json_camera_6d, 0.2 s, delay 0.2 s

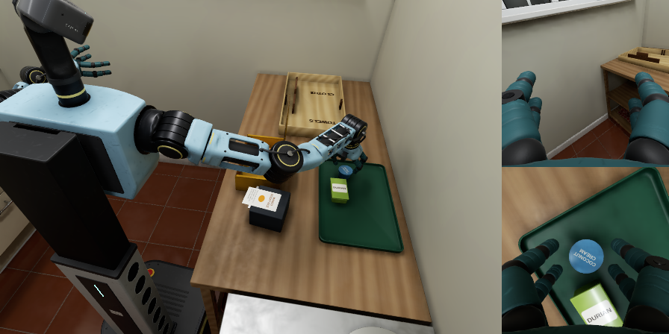R 365 -16 1122, 20 49 85, 80 42 -44, 60, tips 19 -38 131, 19 38 131, -19 38 131, -19 -38 131. L -587 -408 1135, 64 -47 61, 74 59 -32, 112, tips 19 66 131, 19 -66 131, -19 -66 131, -19 66 131. Base. Camera 1679, 0 -73 -69
{"right": {"position": [0.365, -0.016, 1.122], "rotation": [0.567, -0.763, 0.310, 0.798, 0.416, -0.435], "gripper": 0.060, "thumb": [0.019, -0.038, 0.131], "index": [0.019, 0.038, 0.131], "middle": [-0.019, 0.038, 0.131], "ring": [-0.019, -0.038, 0.131]}, "left": {"position": [-0.587, -0.408, 1.135], "rotation": [0.204, -0.657, -0.726, 0.743, 0.587, -0.322], "gripper": 0.112, "thumb": [0.019, 0.066, 0.131], "index": [0.019, -0.066, 0.131], "middle": [-0.019, -0.066, 0.131], "ring": [-0.019, 0.066, 0.131]}, "base": [0.000, 0.000, 0.000]}

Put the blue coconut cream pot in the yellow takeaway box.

{"right": {"position": [0.365, -0.012, 1.126], "rotation": [0.567, -0.763, 0.311, 0.798, 0.415, -0.436], "gripper": 0.059, "thumb": [0.019, -0.038, 0.131], "index": [0.019, 0.038, 0.131], "middle": [-0.019, 0.038, 0.131], "ring": [-0.019, -0.039, 0.131]}, "left": {"position": [-0.587, -0.408, 1.135], "rotation": [0.204, -0.656, -0.727, 0.743, 0.587, -0.322], "gripper": 0.112, "thumb": [0.019, 0.066, 0.131], "index": [0.019, -0.066, 0.131], "middle": [-0.019, -0.066, 0.131], "ring": [-0.019, 0.066, 0.131]}, "base": [0.000, 0.000, 0.000]}
